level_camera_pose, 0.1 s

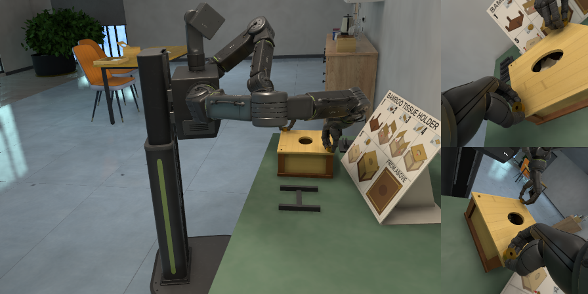R 338 480 1154, 0 100 0, -27 0 96, 15, tips 11 24 104, 20 53 105, 5 52 104, -8 34 48, -18 35 43. L 222 479 1376, 0 100 1, -100 0 -1, 17, tips 13 -24 104, 20 -53 105, 5 -54 105, -9 -35 47, -18 -35 43. Base. Camera 592, -2 37 93, 100 6 0
R585620538500600500473500596015t500500500i500500500m500500500r500500500l500500500 L556620594500600501400500499017t500500500i500500500m500500500r500500500l500500500 B500500500

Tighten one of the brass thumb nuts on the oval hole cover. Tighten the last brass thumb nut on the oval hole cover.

R584620539500600500513500599001t505519494i498490497m500496498r500501500l500499500 L555620594500600501407500537001t502483494i498510497m499510495
